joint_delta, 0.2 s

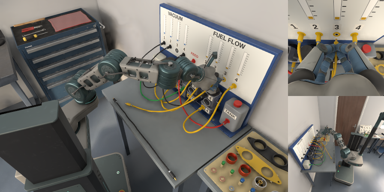R joints 54 73 45 53 -52 35 126, -21 -734 221, 25 -73 -64, -82 19 -54, 5, tips 0 -8 159, 11 0 160, 0 16 157, -16 0 157. Torso joints 549. Base. Camera -591 -283 800, 70 -14 -70, -26 -96 -7

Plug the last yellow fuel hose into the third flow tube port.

R499501501500500498499495t500509495i487500494m500492496r506500496 B500500500
